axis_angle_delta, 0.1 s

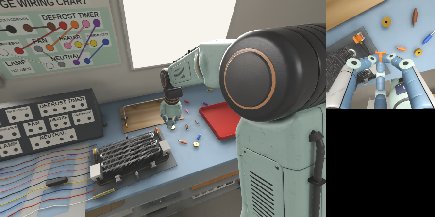R 463 21 113, 1 1 -100, -79 -61 -1, 2, tips 0 -9 147, 8 5 147, -7 4 146. Base. Camera 54 185 633, 69 -22 -69, -30 -95 0

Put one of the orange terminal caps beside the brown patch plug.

position: -0.3 -5.2 -0.3; rotation: -0.12 0.04 -0.99 4.0; gripper: 0.0; thumb: 0.0 1.3 -0.7; index: -1.4 -1.3 -1.0; middle: 1.2 -0.7 -0.8
base: 0.0 0.0 0.0
